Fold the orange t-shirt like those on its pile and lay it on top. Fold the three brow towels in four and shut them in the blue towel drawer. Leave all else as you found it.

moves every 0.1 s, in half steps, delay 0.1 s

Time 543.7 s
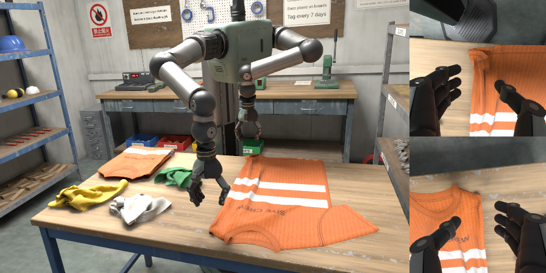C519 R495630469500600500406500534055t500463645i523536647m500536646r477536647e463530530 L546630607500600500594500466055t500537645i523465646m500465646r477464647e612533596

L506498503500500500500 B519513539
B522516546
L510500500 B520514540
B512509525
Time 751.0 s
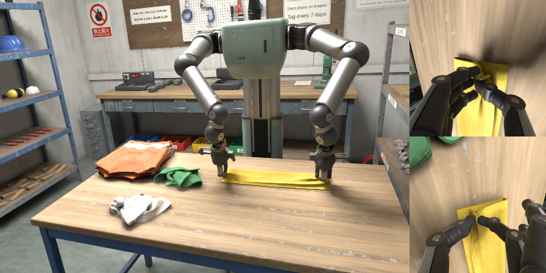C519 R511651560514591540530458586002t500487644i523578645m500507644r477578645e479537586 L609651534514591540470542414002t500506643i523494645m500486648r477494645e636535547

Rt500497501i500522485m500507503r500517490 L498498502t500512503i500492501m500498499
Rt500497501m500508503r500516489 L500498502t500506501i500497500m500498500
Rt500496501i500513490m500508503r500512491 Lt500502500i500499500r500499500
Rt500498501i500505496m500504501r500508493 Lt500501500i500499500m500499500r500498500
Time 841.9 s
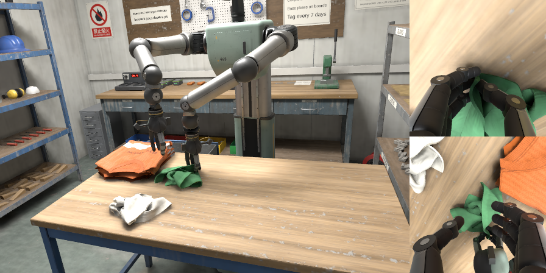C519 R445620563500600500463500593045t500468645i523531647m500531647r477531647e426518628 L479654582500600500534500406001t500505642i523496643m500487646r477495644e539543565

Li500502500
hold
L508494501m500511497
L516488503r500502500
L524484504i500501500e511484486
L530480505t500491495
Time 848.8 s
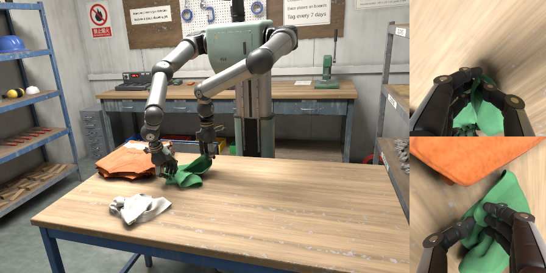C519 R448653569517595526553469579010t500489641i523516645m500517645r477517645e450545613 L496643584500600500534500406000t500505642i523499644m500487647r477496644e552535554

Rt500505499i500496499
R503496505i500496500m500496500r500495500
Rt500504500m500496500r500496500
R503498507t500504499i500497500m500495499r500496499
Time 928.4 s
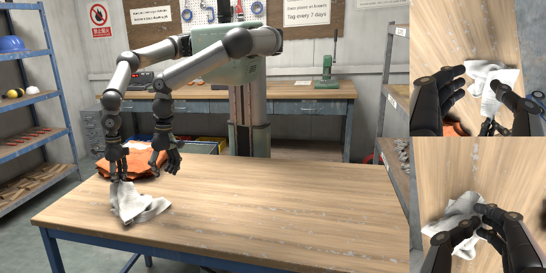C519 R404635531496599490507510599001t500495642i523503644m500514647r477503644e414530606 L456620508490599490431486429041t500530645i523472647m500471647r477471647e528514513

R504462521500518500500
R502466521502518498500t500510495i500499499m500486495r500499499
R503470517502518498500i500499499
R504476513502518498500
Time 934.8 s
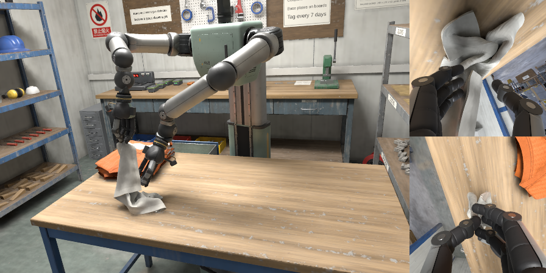C519 R412599543485597481544524587000t500496642i523500643m500514649r477500643e401509623 L429639528454574450533462414046t500533645i523469647m500469647r477469647e514541526

L487500492
L493500495
L498498498
hold
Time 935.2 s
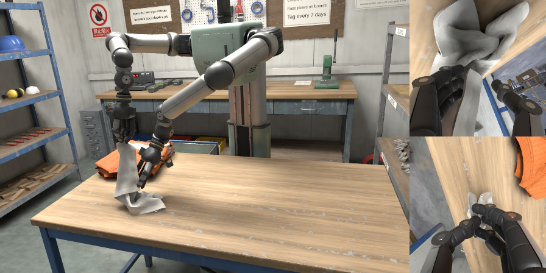C519 R412599543485597481544524587000t500496642i523500643m500514649r477500643e401509623 L426639526454574450533462414045t500532645i523470647m500469647r477470647e512541527

hold
L502498500
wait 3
L500498500t500499500i500502500m500501500r500502500
L498498500t500498500
L496498499t500492498i500504499m500504499r500504499
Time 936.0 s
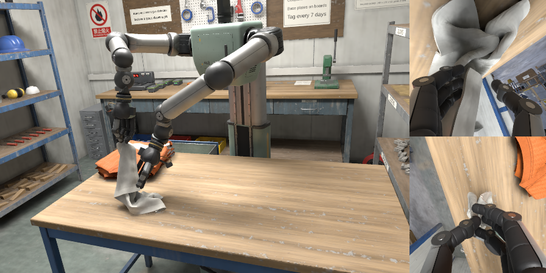C519 R412599543485597481544524587000t500496642i523500643m500514649r477500643e401509623 L426639525454574450533462414044t500532645i523470647m500470647r477470647e512541527

L496498499t500497500i500503500m500503500r500503500
L498498500t500495500i500505500m500505500r500505500
L500500502t500496500i500505500m500504500r500505500
L499500504t500496500i500505500m500505500r500505500
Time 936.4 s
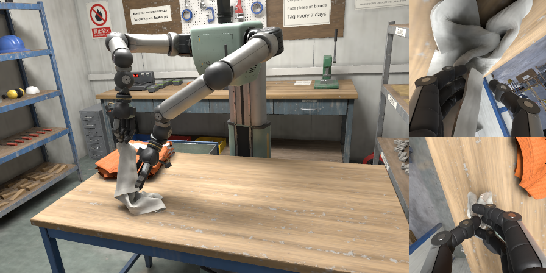C519 R412599543485597481544524587000t500496642i523500643m500514649r477500643e401509623 L424639525454574450533462414036t500527645i523475647m500474646r477474647e511541528

Lt500496500i500505500m500505500r500505500
L502498502t500496500i500505500m500505500r500505500
L502498502t500496500i500505500m500505500r500505500
L501500504t500496500i500505500m500505500r500505500
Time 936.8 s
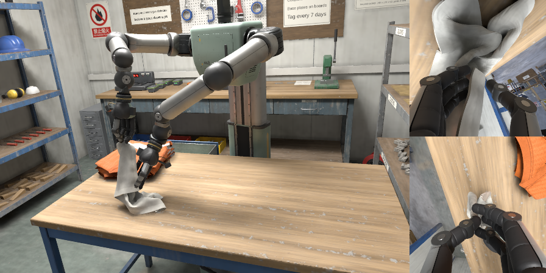C519 R412599543485597481544524587000t500496642i523500643m500514649r477500643e401509623 L424640526454574450533462414026t500523645i523480647m500479646r477480647e511541528

Lt500496500i500505500m500505500r500505500
L502498502t500496500i500504500m500505500r500505500
L502498502t500496500i500505500m500505500r500505500
Lt500496500i500504500m500505500r500504500
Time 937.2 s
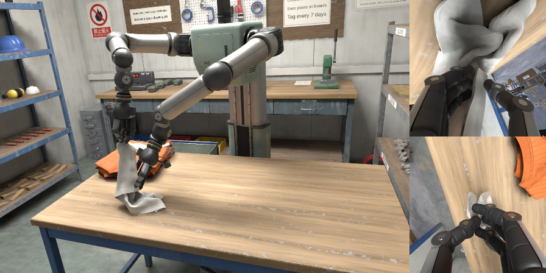C519 R412599543485597481544524587000t500496642i523500643m500514649r477500643e401509623 L424640526454574450533462414016t500518645i523486647m500485646r477486647e511542528

L502500502t500496500i500505500m500505500r500505500
L500500502t500496500i500505500m500505500r500505500
L501500504t500496500i500505500m500505500r500505500
Lt500496500i500505500m500505500r500506500
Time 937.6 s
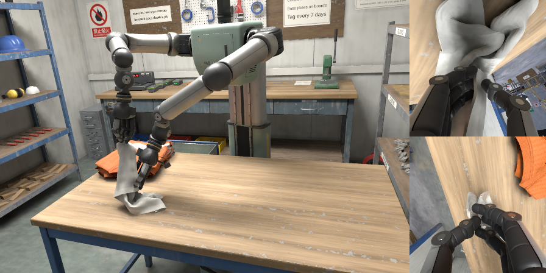C519 R412599543485597481544524587000t500496642i523500643m500514649r477500643e401509623 L423640526454574450533462414006t500514645i523491647m500490647r477491647e510542529

Lt500496500i500505500m500505500r500506500
Lt500496500i500506500m500505500r500506500
Lt500495500i500506500m500506500r500506500
Lt500494499m500507499r500504499
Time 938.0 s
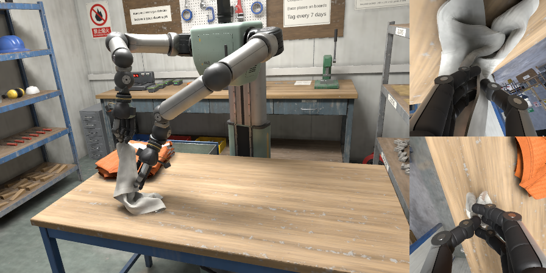C519 R412599543485597481544524587000t500496642i523500643m500514649r477500643e401509623 L423640527454574450533462414002t500513646i523497647m500493648r477496647e510542529

Lt500494498i500503499m500505498
Lt500487494i500505497m500509496r500507497
Lt500481491i500508496m500512494r500510495
Lt500480490m500513494
hold
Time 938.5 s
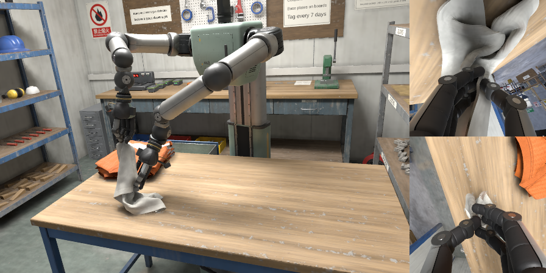C519 R412599543485597481544524587000t500496642i523500643m500514649r477500643e401509623 L423640527454574450533462414001t500512646i523503645m500493648r477501646e510542529

Lt500483491
L502498500
hold
hold
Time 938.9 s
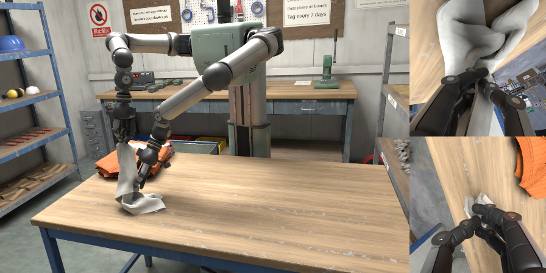C519 R412599543485597481544524587000t500496642i523500643m500514649r477500643e401509623 L423640527454574450533462414000t500510645i523507643m500492648r477503645e510542529

hold
hold
hold
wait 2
R504492501500500502500 L511486498499508494500
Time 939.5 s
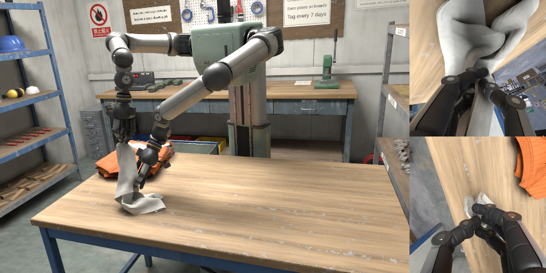C519 R412599543485597481544524587000t500496642i523500643m500514649r477500643e401509623 L423640527454574450533462414000t500510645i523507643m500492648r477503645e510542529

R506488501497498504500 L517474495498516489500
R506484501497498504500 L524464492496520489500
R506482503497498504500 L530462493496520487500
R506478501497498504500 L532454490498520487500t500484492e521448473
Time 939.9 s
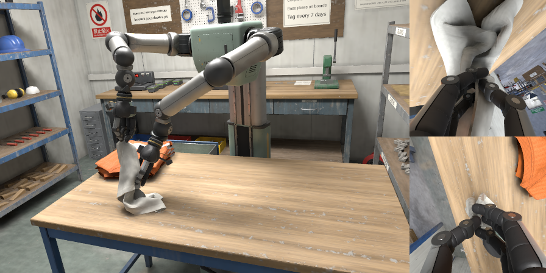C519 R412597543483597480543526587000t500496642i523500643m500514649r477500643e401508624 L426636526454576453522459412000t500509645i523507643m500491648r477503645e513537525

R506478501e505478497 L532450490498520487500e521444473
R506478501497500504500e507472497 L534446490496520487500
R508476501497498504500e507476497 L536446490496520487500
R508476503497498504500e504482501 L534444490498520487500
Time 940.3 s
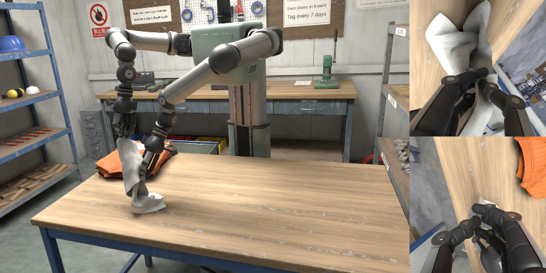C519 R412593543481596478541528587000t500496642i523500643m500514649r477500643e402504625 L433626524455579459504456410000t500509645i523507643m500491648r477504645e518525519

R506474503497498504500 L532444490498520487500
R506476503 L530444491496520489500
R506476501497500504500 L527446495496520489500
R508478501 L525446494498518489500
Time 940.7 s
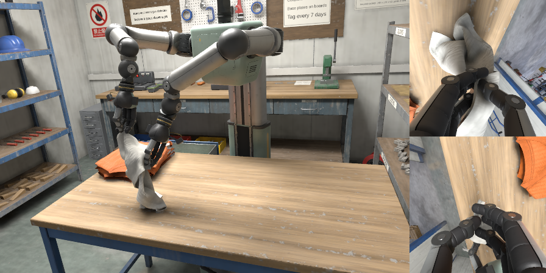C519 R413588543480595476539530587000t500496642i523500643m500514649r477500643e402500626 L440614522456582464487454412000t500509645i523507643m500491649r477504644e525513515

R509478504496498501500 L523446494498514489500
R509478506 L521444496498514489500
R506478509496500499500e503480509 L519442497497514491500e520456500
R508476510496500499500e504474511 L517440497497514491500e522454500
